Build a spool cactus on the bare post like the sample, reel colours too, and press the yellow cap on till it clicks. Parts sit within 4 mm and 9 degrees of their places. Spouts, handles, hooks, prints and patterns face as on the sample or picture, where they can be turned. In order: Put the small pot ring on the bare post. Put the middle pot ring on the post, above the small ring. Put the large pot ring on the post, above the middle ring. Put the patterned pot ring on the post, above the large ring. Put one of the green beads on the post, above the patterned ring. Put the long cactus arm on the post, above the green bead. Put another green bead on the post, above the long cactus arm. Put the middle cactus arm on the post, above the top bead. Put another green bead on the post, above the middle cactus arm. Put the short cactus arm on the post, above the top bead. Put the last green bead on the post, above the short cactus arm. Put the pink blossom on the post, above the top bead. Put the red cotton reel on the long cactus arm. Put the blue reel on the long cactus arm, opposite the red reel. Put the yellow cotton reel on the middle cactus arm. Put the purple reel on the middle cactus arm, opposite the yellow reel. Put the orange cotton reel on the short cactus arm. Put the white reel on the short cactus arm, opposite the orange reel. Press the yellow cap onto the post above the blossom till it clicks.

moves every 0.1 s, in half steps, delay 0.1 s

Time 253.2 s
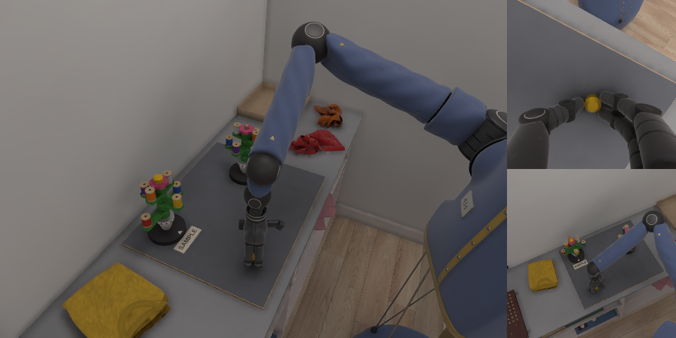C540 R512740425500600498497498400023t500477676i515522677m485522678e549599513

hold
hold
R502496498
R502486498
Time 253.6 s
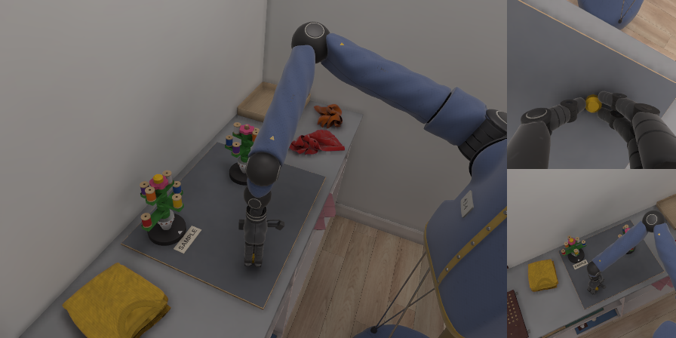C540 R513740425500600498497498400019t500479676i515521678m485521677e549599513

R502474502
R500456512e516470511
R500440524
R498428542
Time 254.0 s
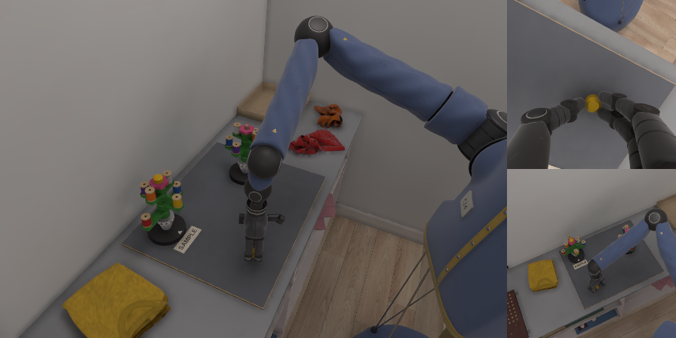C540 R512733428500600498497498400019t500479676i515520678m485521677e551595515

R497426560
R494430574e553460553
R491434580e556462551
R491438582e556470551
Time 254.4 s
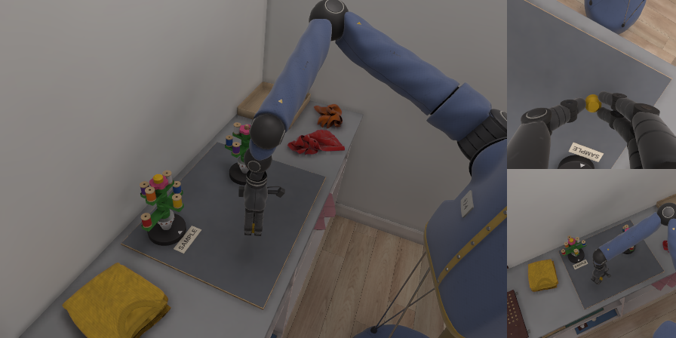C540 R511718442500600498497498400019t500479676i515520678m485521677e562586525

R493440584e556476551
R494442586e556478549
R494442586e555478545
R494442586e554480540
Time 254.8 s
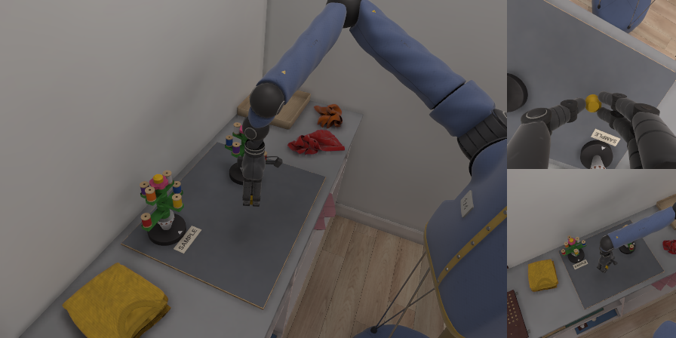C540 R509704463500600498497498400019t500479676i515520678m485521677e578578540

R492442586e552482536
R493442584e549484531
R493440584e547484529
R493438582e544482524
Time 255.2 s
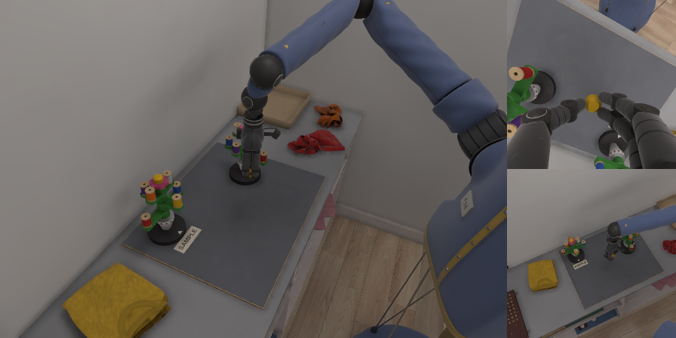C540 R507692482500600498497498400019t500479676i515520678m485521677e590573548

R495434582
R495434582
R493438582
R493444584e531484510
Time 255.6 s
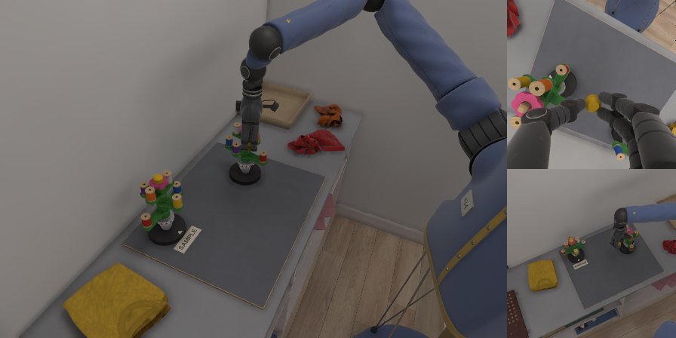C540 R505680499500600498497498400019t500479676i515520678m485521677e598571552

R492454588e527488509
R492470588e520500512
R494490586e514508513
R495510570e506514511
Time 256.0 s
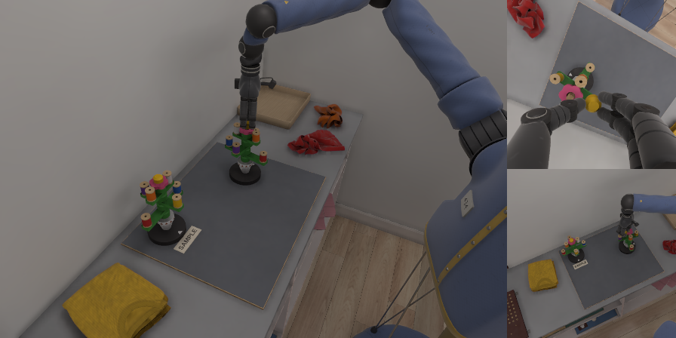C540 R503672518500600498497498400019t500479676i515520678m485521677e605568555

R497522550
R497522526
R501514508
R502506500
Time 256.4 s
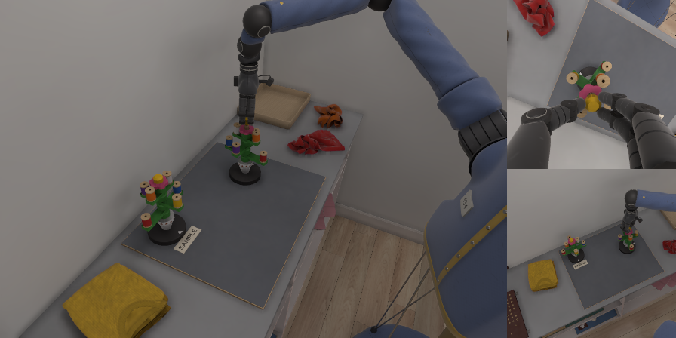C540 R502677529501600498497498400019t500479676i515520678m485521677e606571557

hold
hold
hold
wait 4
R502500498494500501500
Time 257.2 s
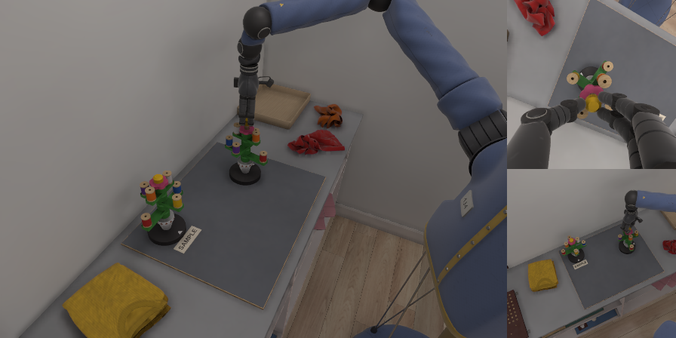C540 R502677529500600499497499400019t500479676i515520678m485521677e606572557

R502504500489500502500
R504506501491500502500
R502506498
R501506496
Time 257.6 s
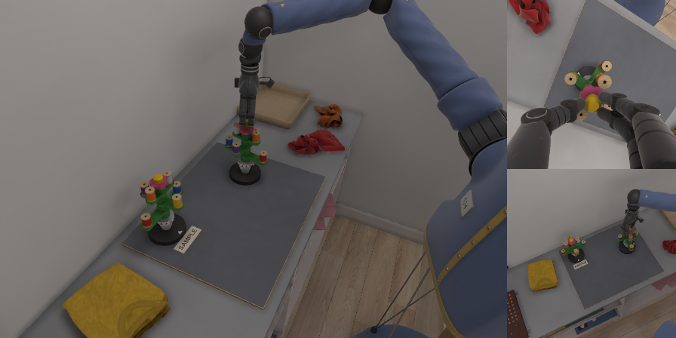C540 R502679529499600493497493400019t500479676i515520678m485521677e608575560

R501506496
R501506496
R502504498
R502502498
